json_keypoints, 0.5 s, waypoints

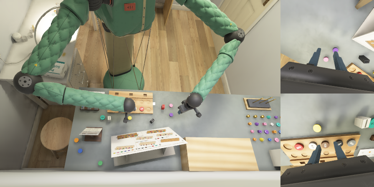R 589 -233 71, -19 6 -98, -27 -96 0, 42. L 761 126 107, 0 0 -100, 0 -100 0, 42. Base. Camera 918 -396 1143, -34 26 -90, 41 91 10
{"right": {"points": [612.0, -239.4, 188.4, 596.9, -202.9, 71.0, 580.4, -262.5, 70.8]}, "left": {"points": [761.0, 125.9, 226.8, 761.1, 95.1, 106.8, 761.1, 156.9, 106.8]}, "base": [0.0, 0.0, 0.000]}

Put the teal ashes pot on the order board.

{"right": {"points": [562.0, -397.5, 178.5, 558.2, -366.8, 58.5, 563.2, -428.5, 58.5]}, "left": {"points": [760.8, 125.8, 226.8, 760.9, 94.9, 106.8, 761.0, 156.7, 106.9]}, "base": [0.1, 0.0, 0.000]}
